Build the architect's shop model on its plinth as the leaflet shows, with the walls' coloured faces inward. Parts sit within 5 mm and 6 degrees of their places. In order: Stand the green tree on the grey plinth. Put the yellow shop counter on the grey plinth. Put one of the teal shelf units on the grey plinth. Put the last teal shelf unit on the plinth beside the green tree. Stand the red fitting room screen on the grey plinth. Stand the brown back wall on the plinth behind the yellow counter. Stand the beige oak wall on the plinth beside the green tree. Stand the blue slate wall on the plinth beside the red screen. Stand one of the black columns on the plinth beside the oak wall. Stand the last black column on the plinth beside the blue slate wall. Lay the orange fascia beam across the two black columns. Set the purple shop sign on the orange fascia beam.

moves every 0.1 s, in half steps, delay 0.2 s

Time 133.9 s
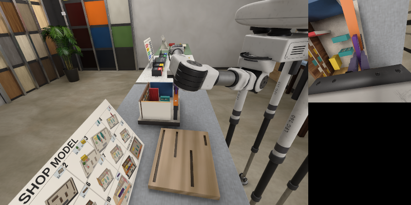C529 R524596458500600504599501485009e522542365

hold
R500502500500500500515
hold
hold
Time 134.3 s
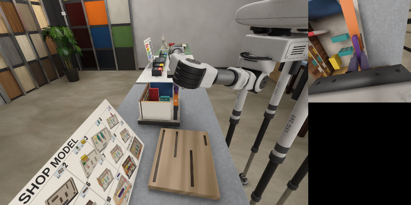C529 R524597458500600501599500485009e521541366

hold
hold
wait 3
R500476500
R500450500502500501540
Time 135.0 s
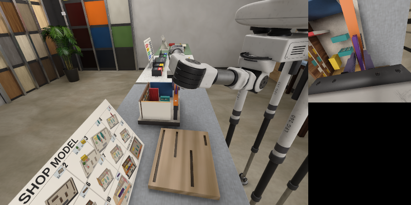C529 R524597458500600501599500485024e521541367

R497420501508500510540
R495406504514500519540
R494402505518500527540
R494410505519500528540
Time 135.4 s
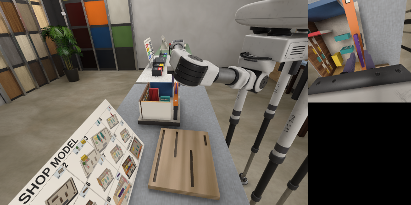C529 R524588458498600503599503485033e523537366

R494430505517500524538
R495450504513500516500
R496476502506500509500
R497492501
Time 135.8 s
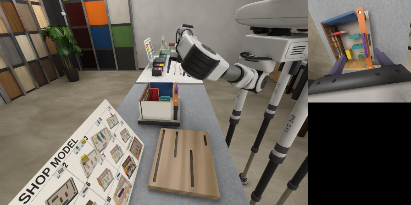C529 R523570459479597516596523487091e528530361

hold
hold
hold
hold
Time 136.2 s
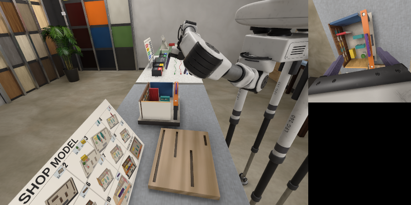C529 R523567460476595518595527487100e529528360

hold
hold
hold
hold
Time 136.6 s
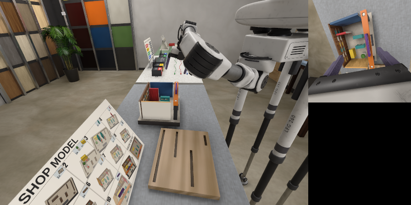C529 R523567460476595518595527487100e529528360

hold
hold
hold
hold
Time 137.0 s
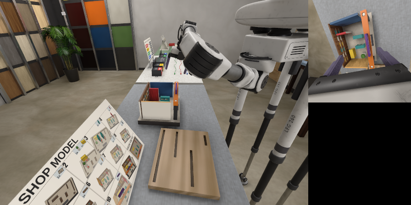C529 R523567460476595518595527487100e529528360

done
